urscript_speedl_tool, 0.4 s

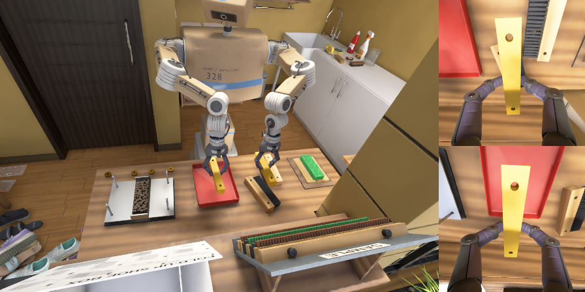R 46 729 625, 5 98 -20, 97 0 24, 24, tips 0 -20 146, 0 20 146. L 265 730 677, 2 99 -10, 97 0 24, 24, tips 0 20 146, 0 -20 146. Base. Camera 1689, 6 68 73, 100 -8 0

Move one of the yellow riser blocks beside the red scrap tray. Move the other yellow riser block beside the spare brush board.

speedl(in_tool([0.000, 0.003, 0.000, 0.01, 0.00, 0.00]), a=5) # right
rq_move(236) # right
set_thumb([0.000, 0.000, 0.000]) # right
set_index([0.000, 0.000, 0.000]) # right
speedl(in_tool([0.000, 0.003, 0.001, 0.01, 0.00, 0.00]), a=5) # left
rq_move(236) # left
set_thumb([0.000, 0.000, 0.000]) # left
set_index([0.000, 0.000, 0.000]) # left
set_base([-0.005, 0.234, 0.048])
